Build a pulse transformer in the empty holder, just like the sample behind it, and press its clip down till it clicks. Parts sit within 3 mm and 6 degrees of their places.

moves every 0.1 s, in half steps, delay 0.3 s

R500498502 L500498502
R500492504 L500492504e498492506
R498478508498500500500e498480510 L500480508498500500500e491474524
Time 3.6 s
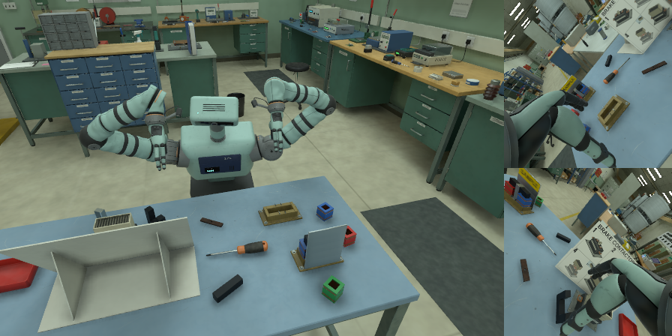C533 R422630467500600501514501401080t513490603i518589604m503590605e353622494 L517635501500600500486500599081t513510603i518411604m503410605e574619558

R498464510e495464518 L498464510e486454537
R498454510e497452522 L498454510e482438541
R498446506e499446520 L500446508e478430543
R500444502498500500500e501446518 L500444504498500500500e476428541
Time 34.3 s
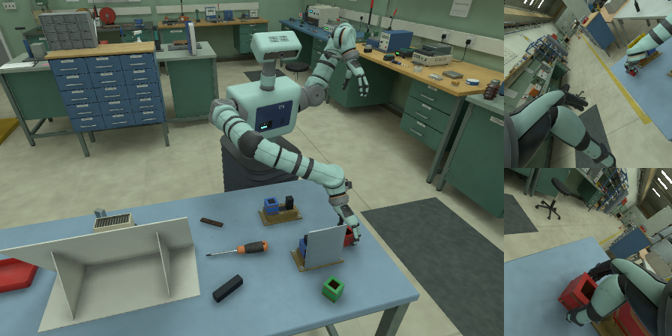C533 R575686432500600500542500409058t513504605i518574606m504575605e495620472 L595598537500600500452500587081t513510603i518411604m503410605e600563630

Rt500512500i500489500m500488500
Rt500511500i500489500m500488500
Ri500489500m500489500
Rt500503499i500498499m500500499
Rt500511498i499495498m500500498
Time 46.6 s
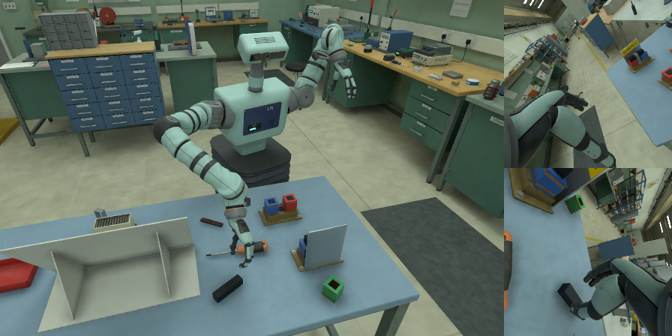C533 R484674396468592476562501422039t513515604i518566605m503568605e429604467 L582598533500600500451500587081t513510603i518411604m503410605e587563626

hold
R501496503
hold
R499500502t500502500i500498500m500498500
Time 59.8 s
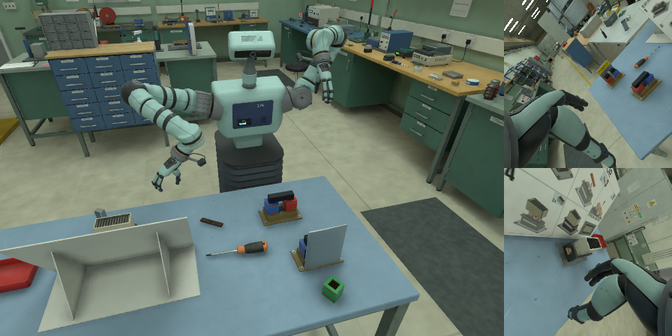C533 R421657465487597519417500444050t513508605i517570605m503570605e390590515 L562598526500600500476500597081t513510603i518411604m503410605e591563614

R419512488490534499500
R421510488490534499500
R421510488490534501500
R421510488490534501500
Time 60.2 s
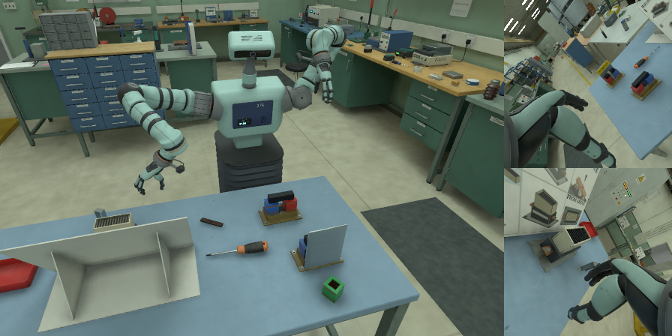C533 R407659463491598516408498461050t513508605i517570605m503570605e385593519 L562598526500600500476500597081t513510603i518411604m503410605e591563614

R419510488490534499500
R419512488490534499500
R421512488490534501500
R423510489490532501500
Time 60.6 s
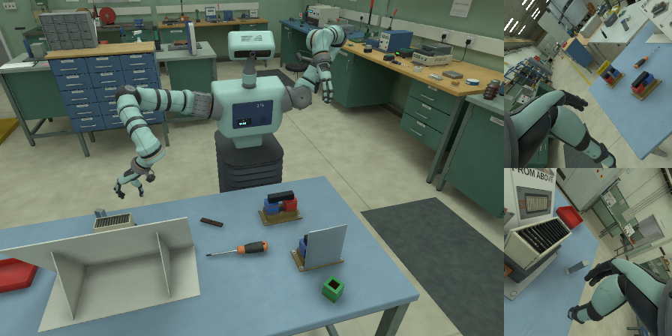C533 R387663460497599510401498490050t513508605i517570605m503570605e381596522 L562598526500600500476500597081t513510603i518411604m503410605e591563614

R429508487492530501500
R445506490494524501500
R462504494494516501500
R482500499496508499500
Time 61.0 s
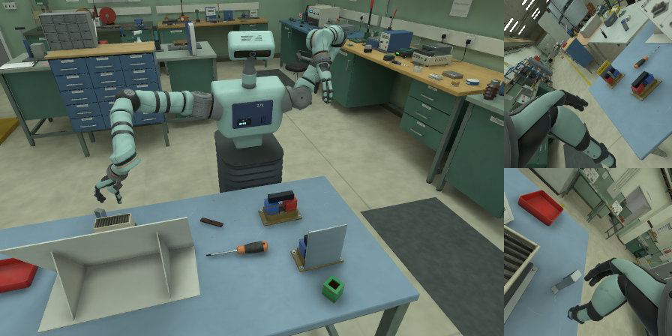C533 R369667457500600504401499517050t513508605i517570605m503570605e380600522 L562598526500600500476500597081t513510603i518411604m503410605e591563614

hold
hold
hold
hold
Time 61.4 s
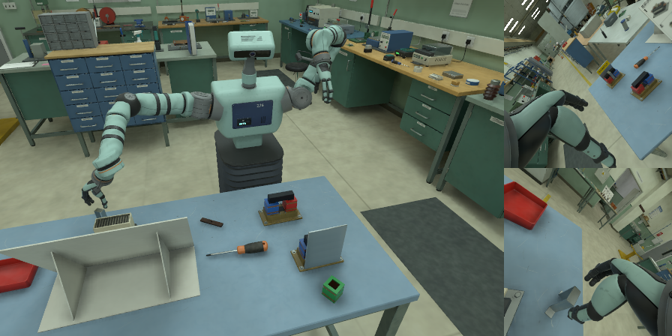C533 R359668455500600500405500530050t513508605i517570605m503570605e380602519 L562598526500600500476500597081t513510603i518411604m503410605e591563614

R504496501
hold
R504496503
hold
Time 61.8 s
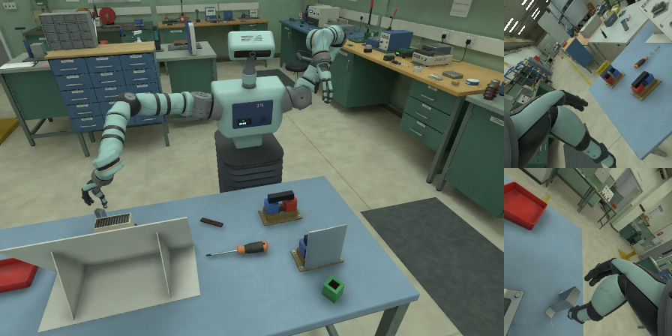C533 R359668455500600500405500530050t513508605i517570605m503570605e380602520 L562598526500600500476500597081t513510603i518411604m503410605e591563614

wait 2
Ri500501501
Rt500496500i499506501m500491498
Rt500489500i497512500m501476484
Rt500485499i496515498m502470469
Rt500486498i496512497m502479465
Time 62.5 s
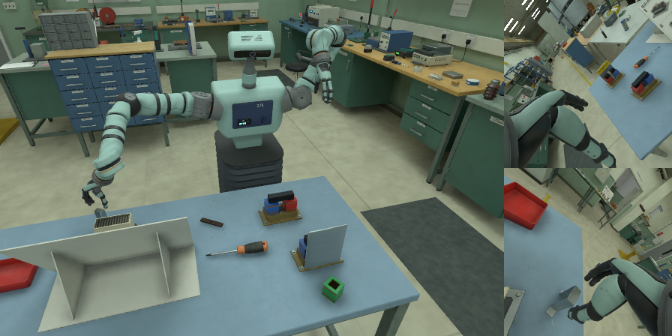C533 R360668455500600500405500530050t513508605i517571605m503570605e380602519 L562598526500600500476500597081t513510603i518411604m503410605e591563614

Ri498507498m501490477
hold
Rm500498494
hold
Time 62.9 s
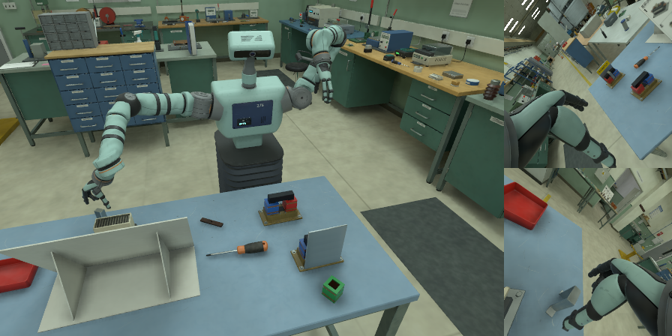C533 R360668455500600500405500530057t512494604i513586604m505540576e380602519 L562598526500600500476500597081t513510603i518411604m503410605e591563614

Rm500500497
hold
hold
R497510504500498502500t500510502i500490502
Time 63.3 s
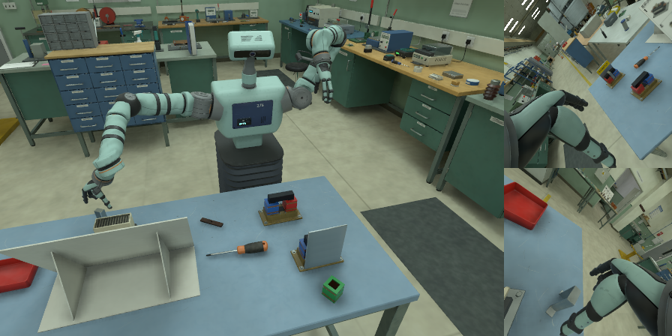C533 R360668455500600500405500530060t512490603i513589604m505536563e380602519 L562598526500600500476500597081t513510603i518411604m503410605e591563614

R495526503500496502500t500515502i500484502
R497530504500496500500t500515501i500484501
R499528504t500511500i500488500
R499526504t500508500i500496500
R500522502t500505500i500497500
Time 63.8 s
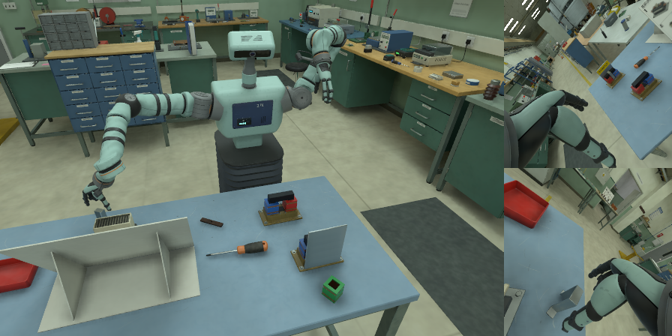C533 R359671455499600500404499529053t513494604i513584605m505537562e380603519 L562598526500600500476500597081t513510603i518411604m503410605e591563614

R502512502i500497500
Rt501508499i501491499m500500498
Rt500499500i500499500m501500500
Rt500499500m500500501
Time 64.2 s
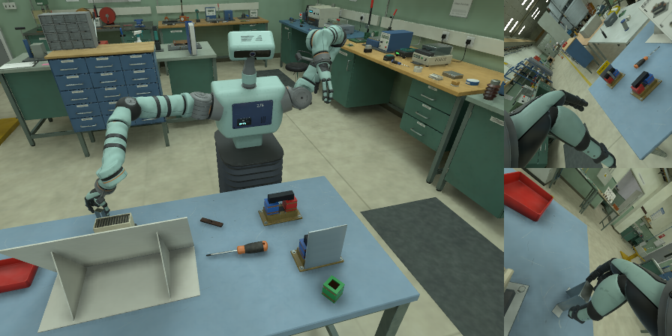C533 R359678455500600500404500528031t513509605i513570605m505537562e381606518 L562598526500600500476500597081t513510603i518411604m503410605e591563614

Rm500500501
hold
Rt500505500i500494500
Rt500511500i500488500
Rt500512500i500488500
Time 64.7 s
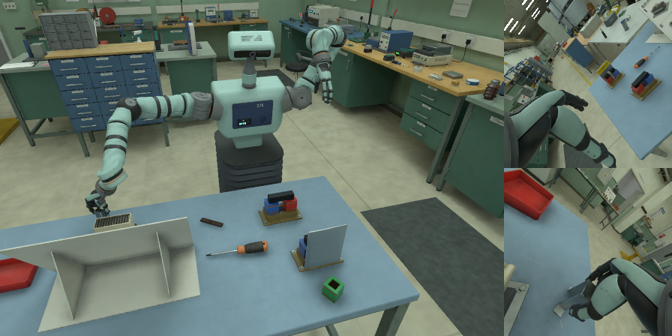C533 R359679455500600500404500528028t513511605i513567605m505537562e381606518 L562598526500600500476500597081t513510603i518411604m503410605e591563614

Rt500512500i500494500
Rt500502499i500496499
Rt501508497i502489497m500500498
Rt501515495i502482494m500500497
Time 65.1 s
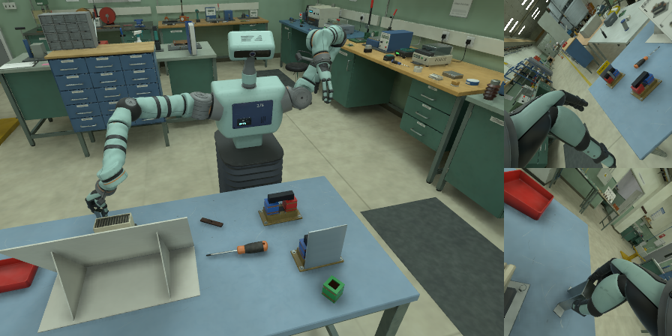C533 R359679455500600500404500528017t513518605i513559606m505537563e381606518 L562598526500600500476500597081t513510603i518411604m503410605e591563614

Rt502519495i503481494
Rm500500497
hold
Rm500500497
hold
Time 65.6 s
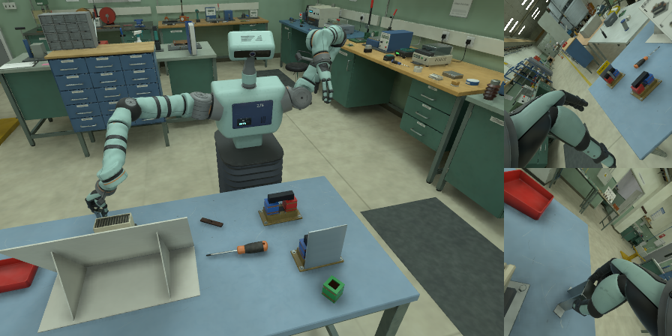C533 R359679455500600500404500528015t513519604i513557605m505537560e381606518 L562598526500600500476500597081t513510603i518411604m503410605e591563614

hold
R502468502m500500498
R508440503498496500500
R533430507498488500500
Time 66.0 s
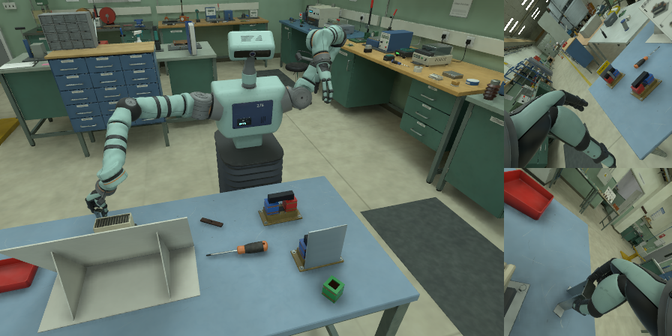C533 R359679455500600500404500528015t513519604i514557605m505537557e381606518 L562598526500600500476500597081t513510603i518411604m503410605e591563614

R561430509500478500500t502519495m500500498
R584450508502470500500
R596472508502466500500
R600482509500464500500m500501499
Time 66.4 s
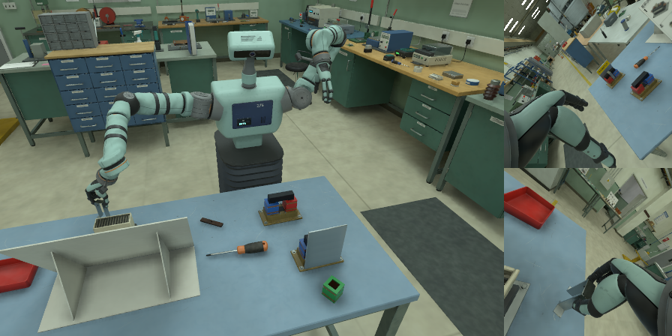C533 R364667455500600499402500521015t513519604i514557605m505537555e379602521 L561598526500600500476500597081t513510603i518411604m503410605e591563614

R600482511500464500500e509484497
R601482511502464500500e514484490
R601482511502462498500e516486486
R601482511500462498500
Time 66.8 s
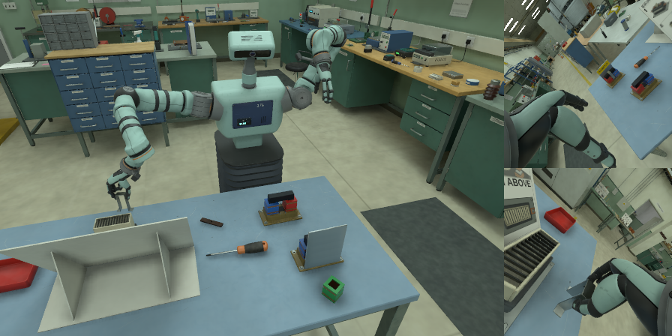C533 R382662456499600499400499498015t513519604i514557605m505537553e378598524 L562598526500600500476500597081t513510603i518411604m503410605e591563614

R601482511500464498500
R602482509500464498500
R602484509500462500500
R600482511500462500500
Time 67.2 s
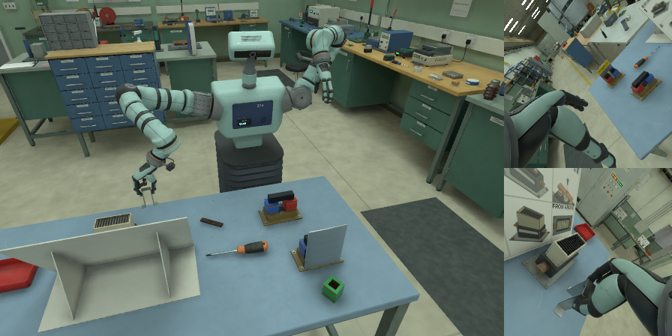C533 R407658458499600499406499467015t513519604i514557605m505538553e381594522 L562598526500600500476500597081t513510603i518411604m503410605e591563614

R600482511502464498500
R600482511502464498500t503519495
R600484511500462498500
R600484511500462498500
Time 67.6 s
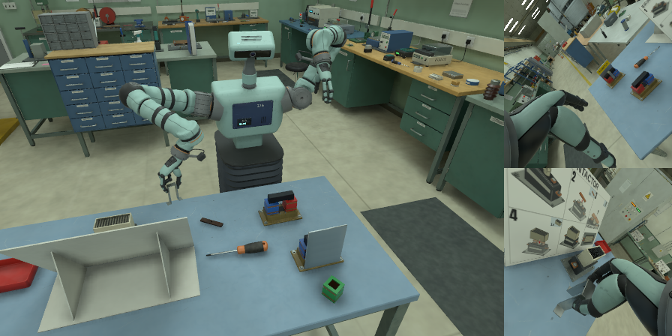C533 R429655459499600499419499442015t513519604i514557605m505538553e388592516 L562598526500600500476500597081t513510603i518411604m503410605e591563614

R600482511500464498500
R600482511500462498500
R600482511500462500500
R600482511500464498500
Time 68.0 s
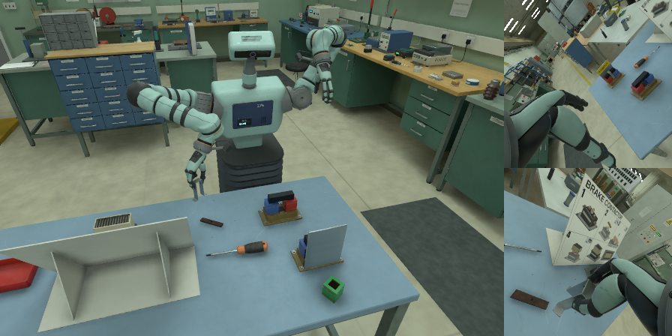C533 R448652461500600500436499423015t513519605i514557605m505538553e398589509 L562598526500600500476500597081t513510603i518411604m503410605e591563614

R600482511500464498500
R598484510500462498500
R598484508498462498500
R598484510500464498500
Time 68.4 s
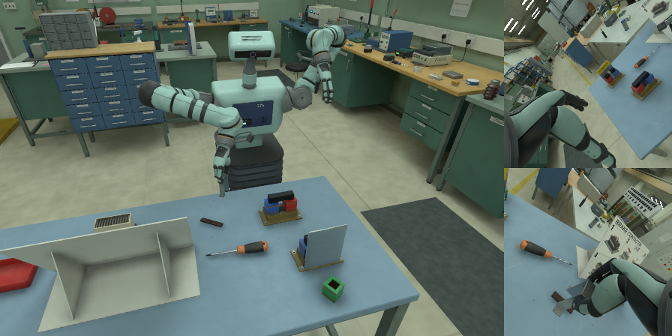C533 R473648462500600500463500407015t514519605i514557605m505538553e410586503 L562598526500600500476500597081t513510603i518411604m503410605e591563614

R598482510500464498500
R600482509500462498500
R598486508500462498500
R594498510498464498500
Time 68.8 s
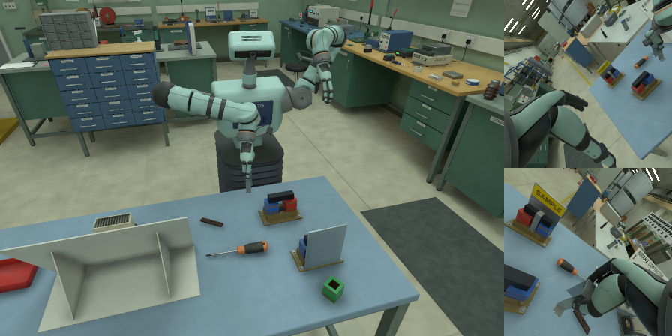C533 R495645464499600500491500400015t514519605i514557605m505538553e423586499 L562598526500600500476500597081t513510603i518411604m503410605e591563614

R582510508498468498500
R552526506500480498500
R520536503501492496500
R502526502
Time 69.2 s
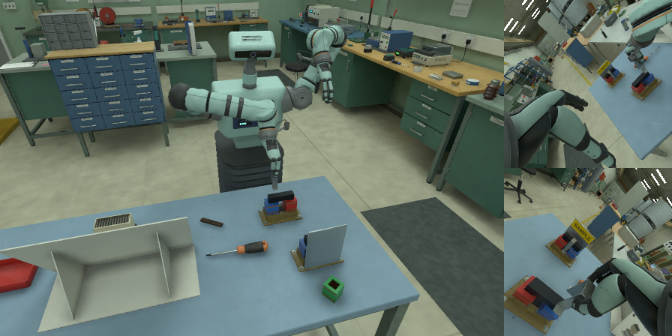C533 R514644465499600500515500401015t514519605i514557605m505538553e437587496 L562598526500600500476500597081t513510603i518411604m503410605e591563614

hold
hold
hold
hold
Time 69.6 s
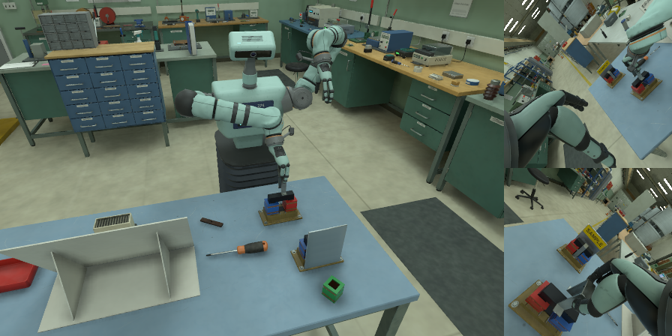C533 R522650466500600500524500403015t514519605i514557605m505538553e442591494 L562598526500600500476500597081t513510603i518411604m503410605e591564615

hold
R496498499
R494498499
hold
hold
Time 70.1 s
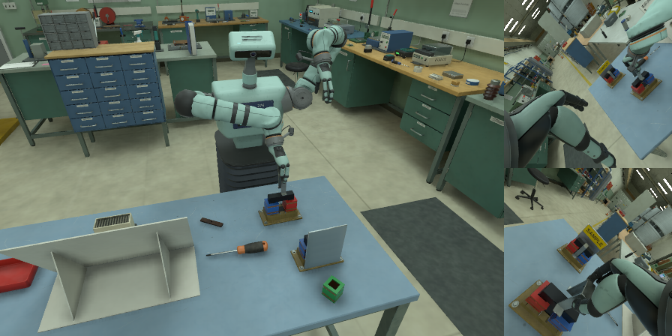C533 R522650466501600500524500403015t514519605i514557605m505538553e442592494 L562598526500600500476500597081t513510603i518411604m503410605e591564615

hold
R497498504
R497504504500500502500
R496508501
R498508502
R498506502500502502500
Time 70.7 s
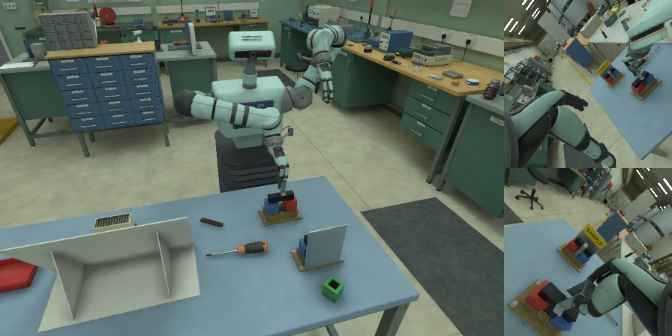C533 R521651465501600500524500403015t514519605i514557605m505538553e441592494 L562598526500600500476500597081t513510603i518411604m503410605e591564615

R498506502
R498508502
R498508502
R498506502
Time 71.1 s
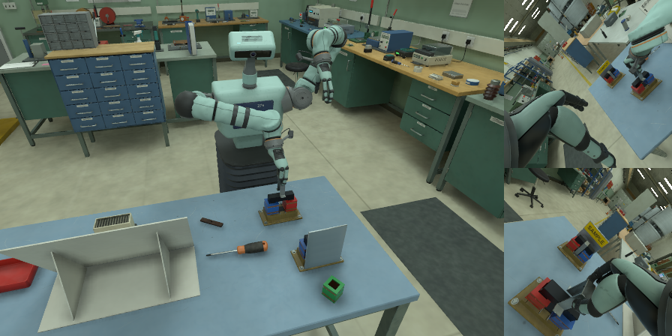C533 R521653465499600500524500403015t514519605i514557605m505538553e442593494 L562598526500600500476500597081t513510603i518411604m503410605e591564615

R497508504
R497508504
R498508502
R498508502
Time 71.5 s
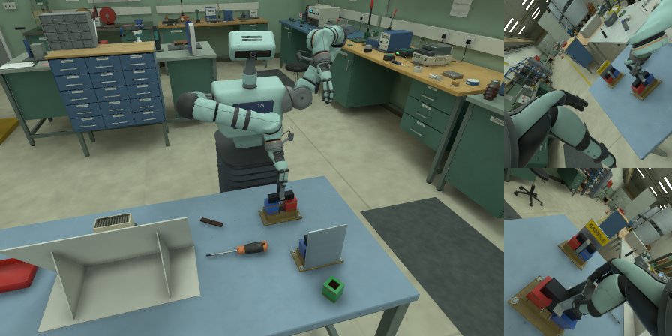C533 R521655465499600500524500403015t514519605i514557605m505538553e443594494 L562598526500600500476500597081t513510603i518411604m503410605e591564615

R498508502
R498508502
R498508502
R498508502
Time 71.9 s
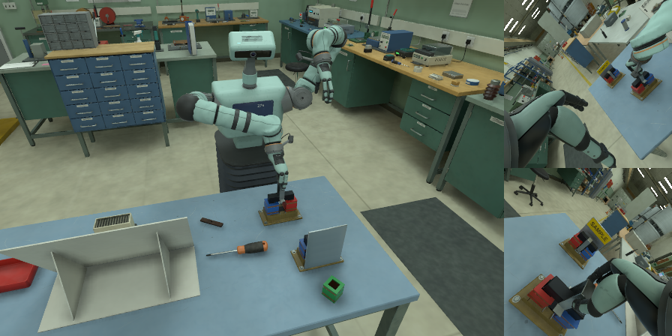C533 R521658466499600500523500403015t514520605i514557605m505538553e443595493 L562598526500600500476500597081t513510603i518411604m503410605e591564615

R498508502
R498508502
R498506502
R498506502
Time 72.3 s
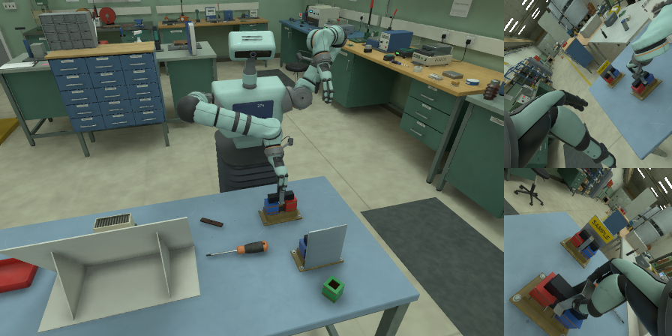C533 R521661465499600500524500403015t514519605i514557605m505538553e443596493 L562598526500600500476500597081t513510603i518411604m503410605e591564615

R498508502
R498508502
R498508502
R498508502
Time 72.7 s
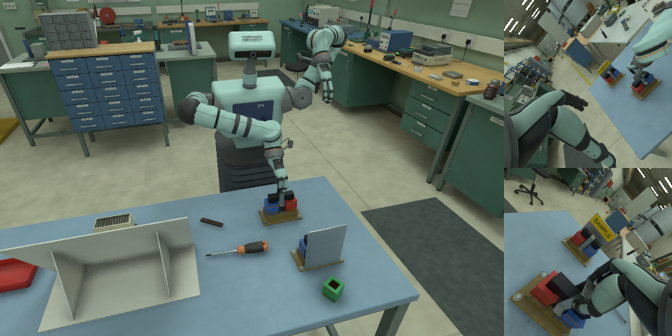C533 R521663465499600500524500403015t514519605i514557605m505538553e443598492 L562598526500600500476500597081t513510603i518411604m503410605e591564615

R498508502
R498508502
R498508502
R498506502
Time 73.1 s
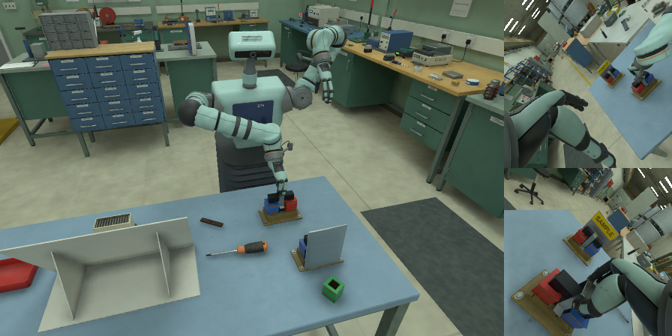C533 R521666465499600500524500403015t514519605i514557605m505538553e444599492 L562598526500600500476500597081t513510603i518411604m503410605e591564615

R498506502
R498508502
R498508502
R500508502
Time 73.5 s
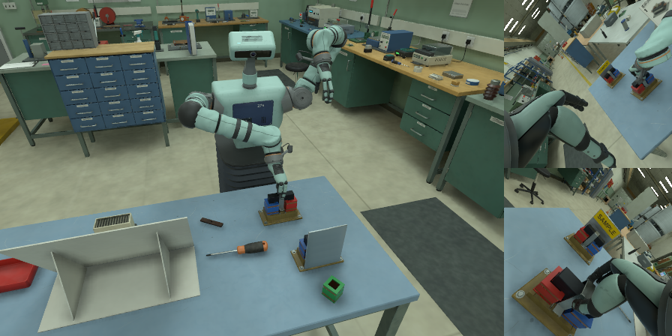C533 R521668465499600500524500403015t514519605i514557605m505538553e444600492 L562598526500600500476500597081t513510603i518411604m503410605e591564615

R500508502
R498508502
R498508502
R498512502
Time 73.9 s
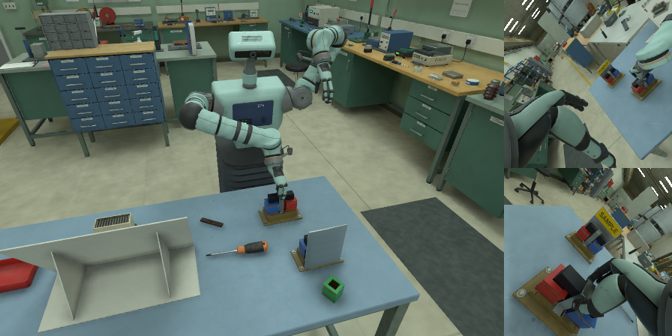C533 R521671465499600500524500403015t514519605i514557605m505538553e445602491 L562598526500600500476500597081t513510603i518411604m503410605e591564615

R498516502
R498516502
hold
hold
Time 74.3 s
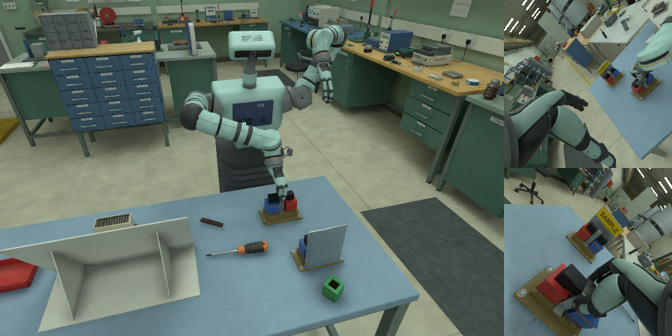C533 R521671466499600500524500403015t514520605i514557605m505538553e445603491 L562598527500600500476500597081t513510603i518411604m503410605e591563614

hold
R495506503
R495502503
R497500504
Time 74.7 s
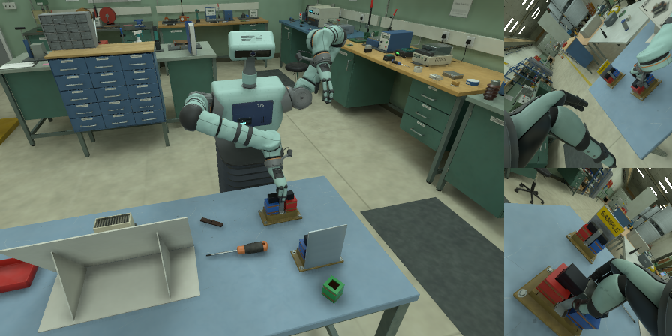C533 R521672465499600500523500403015t514520604i514557605m505538553e445603491 L562598526500600500476500597081t513510603i518411604m503410605e591563614

R497496504
R495492503
R497490506
hold
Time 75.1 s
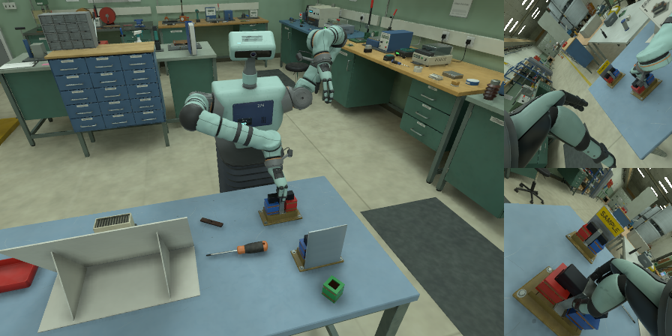C533 R521672465499600500523500403015t514520604i514558605m505538553e445603491 L562598526500600500476500597081t513510603i518411604m503410605e591564614

hold
R497490504t502513497i501485496
Rt501504499i500495499
R497490504t500499500i500501500
R497488504t500499500
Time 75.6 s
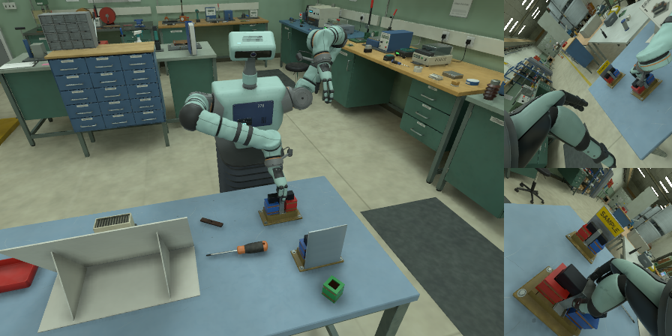C533 R521672465499600500524500403014t514521605i514558606m505538553e445602491 L562598526500600500476500597081t513510603i518411604m503410605e591564615

Rt500498500i501501500
R498494502t500497500i501501500
Rt500494500i500504500m500500501
R498492502t499489500i499511499m500499505
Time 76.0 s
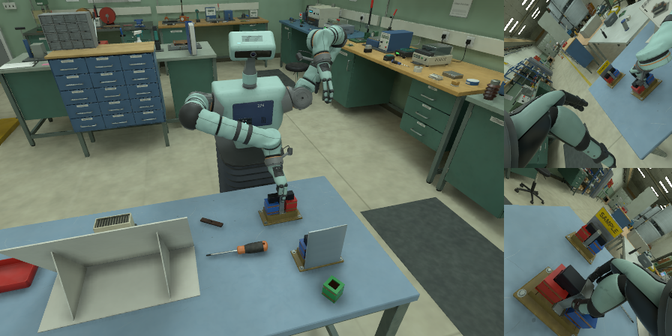C533 R521670466499600500524500403017t514519605i514561606m505538553e445602491 L562598526500600500476500597081t513510603i518411604m503410605e591564615

R498478502t499491500i499509499m500498506
R498462502i499505500m500499506
R497444504m500500505
R495428509
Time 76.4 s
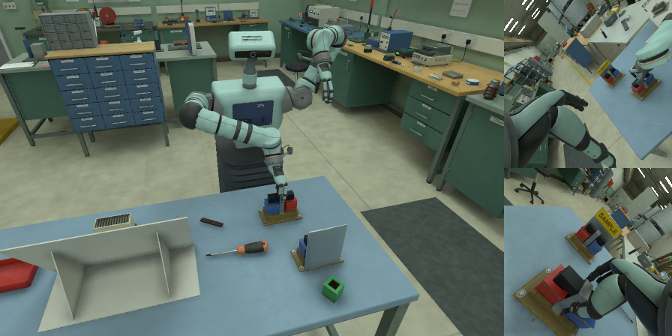C533 R521669466499600500524500403028t514512605i514568606m505537556e444601491 L562598526500600500476500597081t513510603i518411604m503410605e591564615

R490426527
R487430545
R483440558
R481452562
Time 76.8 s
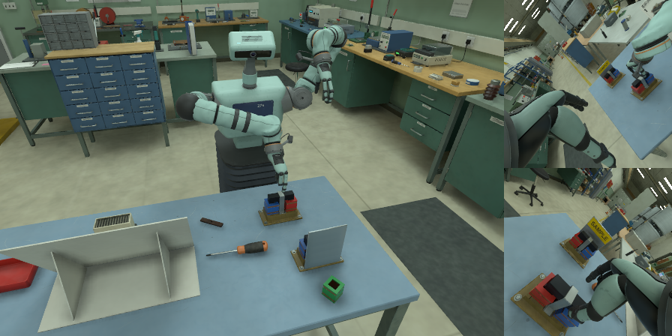C533 R520656467499600500524500403033t513508605i513571606m505536562e443594493 L562598526500600500476500597081t513510603i518411604m503410605e591564615

R484464552
R491474535
R495486519
hold
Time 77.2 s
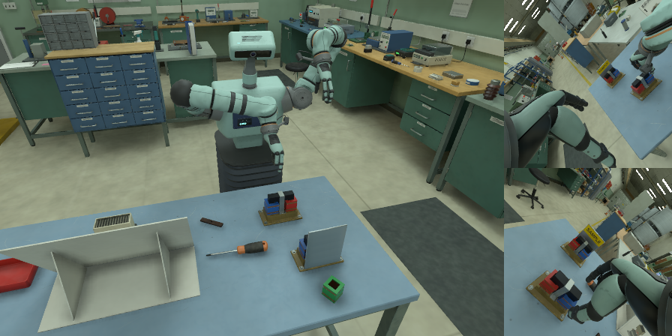C533 R517644479499600499524500403033t513508605i513571606m505536562e439584498 L562598526500600500476500597081t513510603i518411604m503410605e591563615

hold
hold
hold
R498496502
